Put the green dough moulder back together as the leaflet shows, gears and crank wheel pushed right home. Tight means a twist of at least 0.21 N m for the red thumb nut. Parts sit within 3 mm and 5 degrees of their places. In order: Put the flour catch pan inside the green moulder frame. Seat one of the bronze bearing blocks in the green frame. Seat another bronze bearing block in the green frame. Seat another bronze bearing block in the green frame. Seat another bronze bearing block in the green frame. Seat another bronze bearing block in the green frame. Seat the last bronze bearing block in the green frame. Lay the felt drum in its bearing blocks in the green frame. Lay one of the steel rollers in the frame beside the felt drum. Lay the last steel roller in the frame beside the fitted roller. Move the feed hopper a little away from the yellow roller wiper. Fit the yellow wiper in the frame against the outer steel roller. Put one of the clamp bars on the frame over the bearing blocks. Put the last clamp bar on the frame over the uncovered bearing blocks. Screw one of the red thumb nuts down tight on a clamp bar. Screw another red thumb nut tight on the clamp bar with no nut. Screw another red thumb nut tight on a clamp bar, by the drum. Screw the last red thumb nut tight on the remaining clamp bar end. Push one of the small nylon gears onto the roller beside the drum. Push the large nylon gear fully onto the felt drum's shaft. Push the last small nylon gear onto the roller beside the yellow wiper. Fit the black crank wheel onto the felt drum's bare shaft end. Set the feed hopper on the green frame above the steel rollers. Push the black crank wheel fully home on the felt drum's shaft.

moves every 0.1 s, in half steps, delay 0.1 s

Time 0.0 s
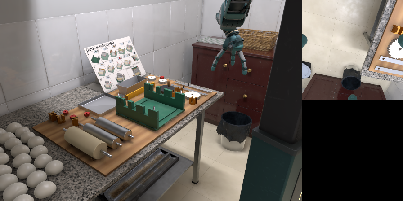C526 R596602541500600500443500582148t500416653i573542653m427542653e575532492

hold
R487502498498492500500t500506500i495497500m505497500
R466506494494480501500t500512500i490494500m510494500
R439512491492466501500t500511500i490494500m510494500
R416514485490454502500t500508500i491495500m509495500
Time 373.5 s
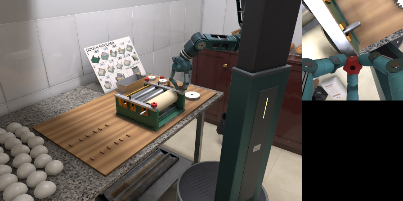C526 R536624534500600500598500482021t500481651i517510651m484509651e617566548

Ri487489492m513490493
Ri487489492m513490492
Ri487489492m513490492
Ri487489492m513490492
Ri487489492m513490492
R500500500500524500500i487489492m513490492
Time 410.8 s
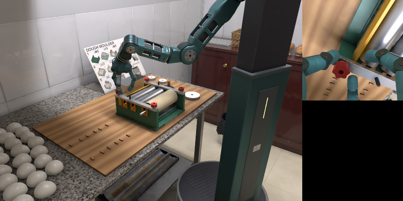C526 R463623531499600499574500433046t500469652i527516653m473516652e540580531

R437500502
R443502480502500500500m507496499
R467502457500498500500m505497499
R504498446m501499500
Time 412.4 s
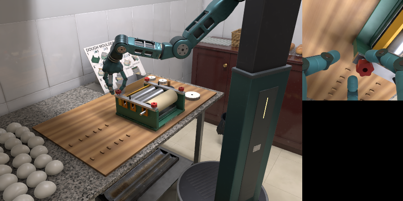C526 R452624529500600500579500438047t500468652i528516653m472516653e532573531

R532496445
R549498460498498502500i493496498m499500500
R555502490500498500500i493496498
R546504528500498498500i498499499
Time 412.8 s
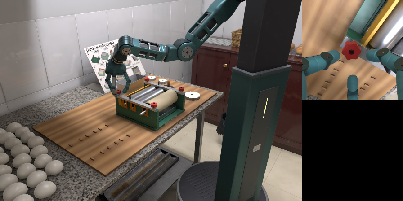C526 R460623521498600500580501440048t500466653i527516652m473516652e538577527

R530504553500498498500
R512506565t500508499
R483500552500498498500t500508499i501501501
R454498525t500502500
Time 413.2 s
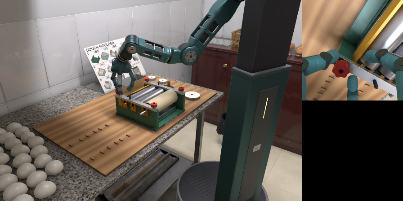C526 R462623532499600499581500441046t500469652i527516652m472516652e540580533

R439500499
R443502476502500502500t500499500m506496499
R467502457500498500500t500499500m507496499
R502498447m502499500
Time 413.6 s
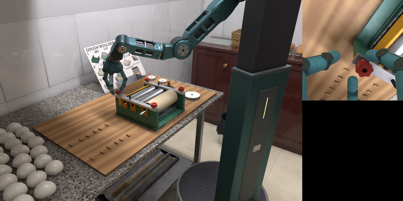C526 R452624529500600500582500442047t500469653i528516653m472516652e532573531

R531496447498498502500i498499499
R550498462i493496498
R555500490500498500500i493496498
R546502526i498499499
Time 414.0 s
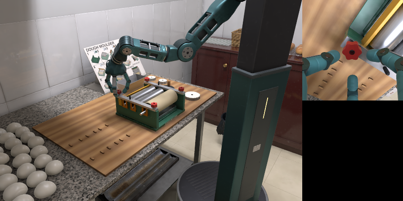C526 R460623521499600500583501444047t500467653i527516652m473515652e538578528

R530504553500498498500
R511506567t500507498i501500500
R487500549t500508498
R472496503500500500500t500503499
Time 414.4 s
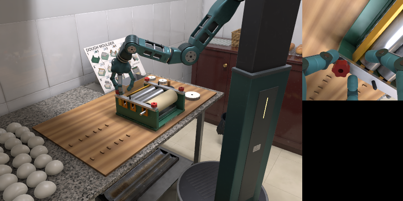C526 R462623531499600499583500445046t500468652i527516652m473515652e541581532

R471500467t500500501
R478500468t500499501
hold
hold
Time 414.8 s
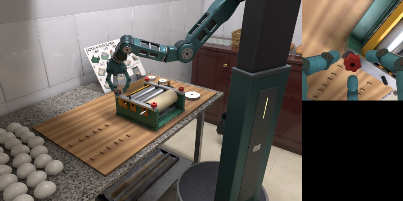C526 R458623527500600500583500445046t500469653i527516652m472516653e537577531

hold
hold
R496502499
R479502498500498500500
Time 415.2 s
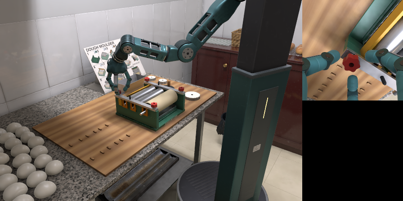C526 R458623527499600500583500445046t500468653i527516652m473516653e537577531

R470500493
R483498477500498500500
R507500460
R531500470500498502500
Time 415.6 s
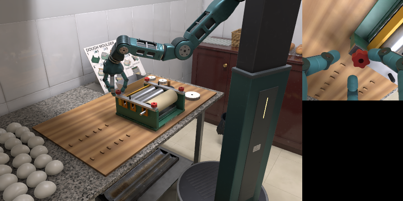C526 R455623523500600500584500446049t500468653i531518653m473516653e534574528

R549500493i496497500
R548502526500498500500i498499500
R533500547
R512504563501500496500t500506498
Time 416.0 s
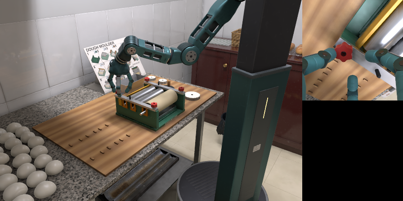C526 R463623526498600500585501447051t500462654i527516653m473516653e542581531

R486502554t500509498
R457498531500498500500t500504499
R443500503t500501500i501500500
R441500479t500499500
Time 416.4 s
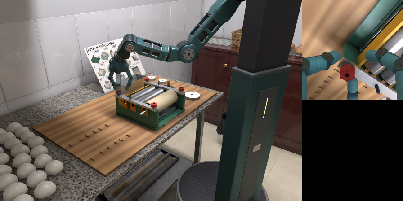C526 R459623532500600499586500449050t500470652i527516652m467519654e539579533

R460502459500500500500m507496498
R496500448500498500500t500499500m503498499
R529496450500498502500m501500500
R551498460498498502500i494496499
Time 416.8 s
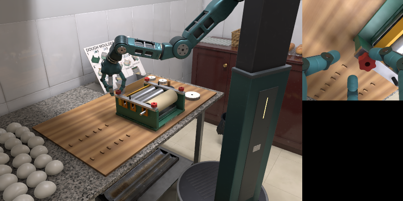C526 R454624524500600500586500450050t500468652i533519654m473515652e534574529

R556500485i492496498
R547504522500498500500i497498499
R530502549
R511506567i501500500
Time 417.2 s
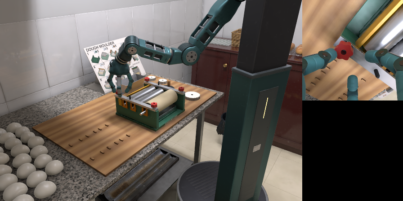C526 R462623523497600500587502452050t500462654i527515652m473516652e541580529

R488504557499500496500t500508498
R459496530t500504499
R443498501t500501500
R441500477502500502500t500499500
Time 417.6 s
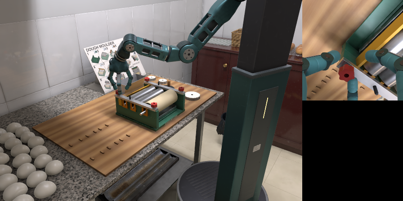C526 R459623532500600499588499452050t500469652i527516652m467519654e539579534

R460502459m507496498
R497500450500498502500t500499500m503498499
R529496450m501500500
R551498460498498502500
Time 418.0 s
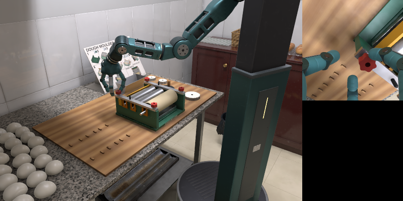C526 R454624524500600500588500453051t500468652i533519653m473516652e534574529

R556500485i492496499
R547504522500498498500i497498499
R530502549i499500500
R510506565t500505499
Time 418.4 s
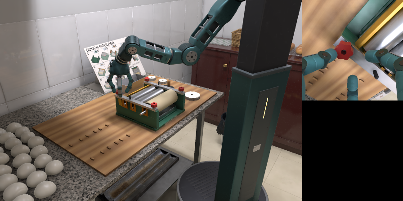C526 R462623525498600500589501455050t500462653i527515652m473516652e542581531

R489504559500500498500t500508499
R459498530
R443498501500498500500t500501500
R440498475t500499500
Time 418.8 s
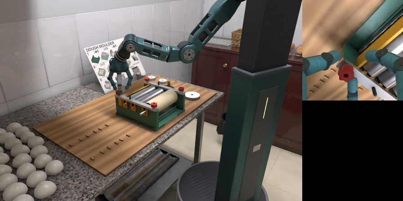C526 R459624532500600499590500456050t500469652i527516652m467519654e539580534

R458502459m507496498
R495502450500498500500m503498499
R529498450
R553500457
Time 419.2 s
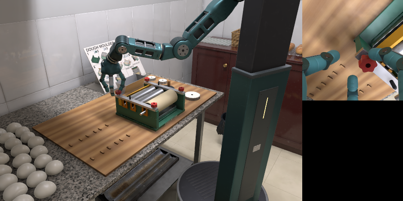C526 R452624526500600500590500457051t500468652i533519654m473516652e533573531

R559498481500498502500i492496498m499500500
R548502519i496498499
R530504549i499500500
R507506568t500504499
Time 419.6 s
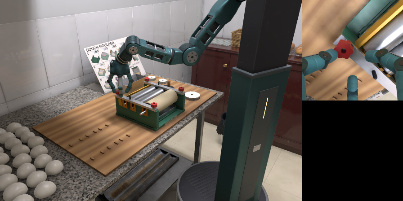C526 R462623523497600499591502460049t500464653i527515652m472516652e543582531

R494508574t500506499
R477504531
R468498484500500500500t500501500
R477498464t500499500
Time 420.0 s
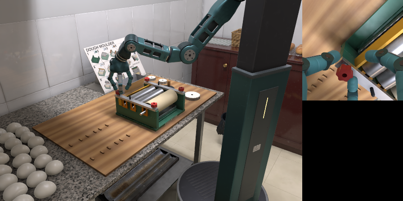C526 R459624531500600499591500459047t500469652i527516652m471517653e539579533

R489498472m502499500
R500500488
hold
hold
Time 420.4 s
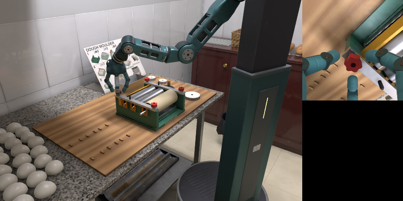C526 R458624527500600500591500458047t500468652i527516652m472516652e538578532

hold
hold
hold
R500502498
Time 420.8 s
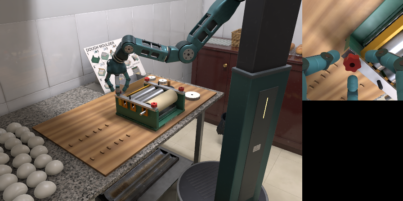C526 R458624527499600500591500458046t500468652i527516652m472516653e538578532

hold
hold
hold
hold
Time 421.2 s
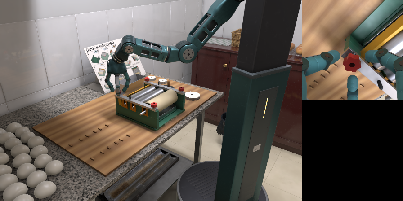C526 R458624527499600500591501458046t500468652i527516652m472516653e538578532

R500500500500468500500t500505500i496498500m504497500
R500500500500444500500
R500500502500458500500t500505500i496498500m504497500
R500500502500484500500t500505500i496498500m505497500
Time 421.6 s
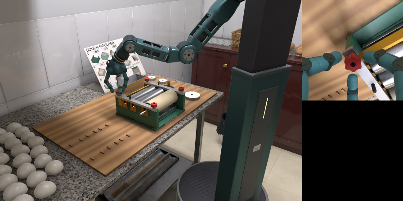C526 R458624527500600500598500482039t500473652i524514652m476514653e539579533

Rt500505500i496498500
Rt500505500i496498500m505497500
Rt500505500i496498500m505497500
R500500500500502500500t500499500i499500500m505497500
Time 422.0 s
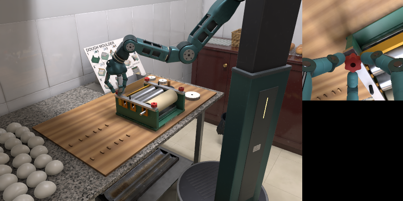C526 R458624527500600500599500485027t500478653i520512653m482511653e540580534

R500500500500516500500t500501499i499499499m501499499
R500500500500532500500t500512495i485492493m514492493
R500500500500544500500t500521490i476486486m523486485
R500500500500552500500t500521490i476486485m524486484
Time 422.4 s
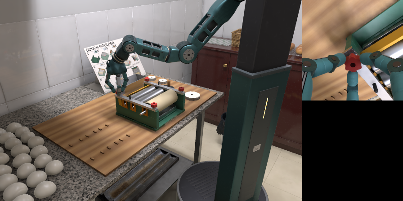C526 R458624527500600500595500470023t500479652i518511652m484509652e539579533

R502498500500556500500t500520490i476486485
R502498500500556500500t500521488i474485483m526485482
R502498500500556500500t500524486i472483480m528484479
R502498500500554500500t500526485i470482478m530482477
